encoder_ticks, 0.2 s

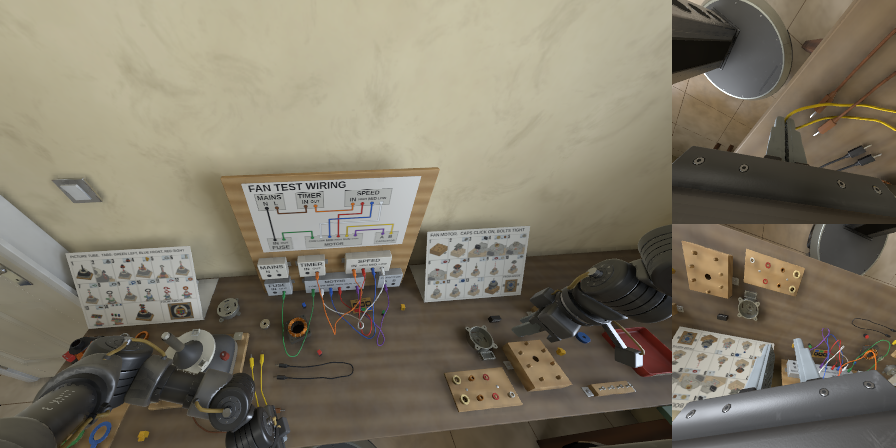R joints 68 89 -71 138 -77 -6 109, 325 -449 352, 17 11 -98, -48 88 1, 28. L joints 42 27 -115 111 -40 -57 88, 213 135 32, 7 -13 -99, 91 42 0, 2. Torso joints 921. Base. Camera 134 -7 864, 74 -6 -67, -7 -100 0
2822,3059,1236,3616,1170,1981,3289,28,2528,2355,738,3310,1588,1403,3046,2,921,0,0,2048

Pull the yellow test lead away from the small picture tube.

2822,3060,1236,3614,1171,1981,3288,28,2528,2354,738,3310,1585,1403,3048,0,921,0,0,2048
